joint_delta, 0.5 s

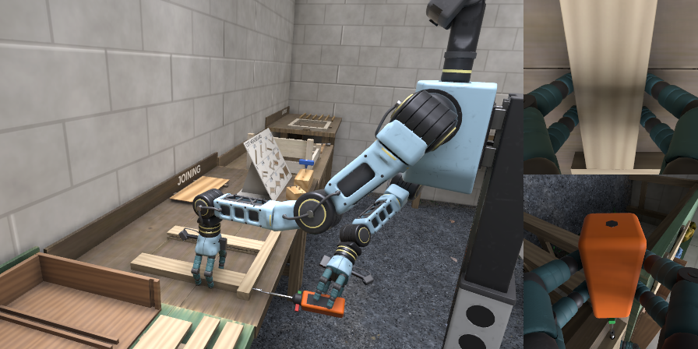R joints 15 5 -81 77 43 -21 -43, 227 230 791, 2 83 -55, -18 55 82, 34, tips 18 -24 129, 19 26 131, -19 26 130, -19 -24 130. L joints 32 12 -4 53 12 -85 103, 539 318 798, 0 0 -100, 30 -95 0, 52, tips 19 32 130, 19 -36 131, -19 -35 131, -19 33 131. Torso joints 795. Base. Camera -29 952 1376, 52 -80 -31, -83 -55 4

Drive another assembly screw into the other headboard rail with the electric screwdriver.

R500500501503499498502485t500539477i500445455m500445456r500553457 L495501501510500499501485t499457479i500561458m500561459r500441460 B500500500
